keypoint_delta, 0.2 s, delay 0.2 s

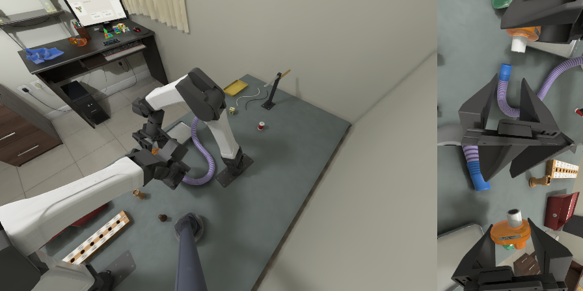R -277 560 328, -34 79 -52, -44 -62 -65, 67. L -212 552 273, -5 92 38, 59 -28 76, 48. Camera 633, 0 83 56, 100 0 0

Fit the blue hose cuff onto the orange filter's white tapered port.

R500500500498497497502503503 L504545505507499500506501502
